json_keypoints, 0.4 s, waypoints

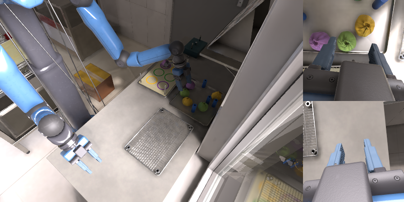R 500 -248 146, 57 0 -82, 0 -100 -1, 42. L 581 368 100, 38 -5 -92, -17 -98 -2, 68. Base. Camera 821 -302 848, -35 50 -79, 82 57 -1
{"right": {"points": [431.5, -248.6, 244.0, 500.5, -217.1, 146.0, 500.2, -279.0, 145.5]}, "left": {"points": [535.1, 373.8, 211.0, 573.0, 324.7, 99.2, 588.3, 411.6, 101.1]}, "base": [0.0, 0.0, 0.000]}

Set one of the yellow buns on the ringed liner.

{"right": {"points": [431.9, -250.0, 243.6, 500.6, -217.4, 145.8, 500.5, -279.3, 144.7]}, "left": {"points": [583.3, 349.9, 201.9, 607.4, 294.8, 89.1, 637.0, 377.9, 89.3]}, "base": [-0.3, 0.9, 0.000]}
